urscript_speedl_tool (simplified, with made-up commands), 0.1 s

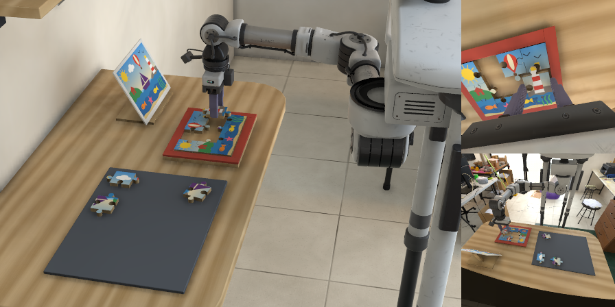R -53 974 1724, -1 100 0, 22 0 98, 48. Base. Camera 1030, -1 54 84, 100 2 0

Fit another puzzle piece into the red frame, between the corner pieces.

speedl(in_tool([0.002, 0.002, 0.016, 0.00, 0.00, 0.00]), a=5)
rq_move(166)
set_base([0.000, 0.000, 0.00])
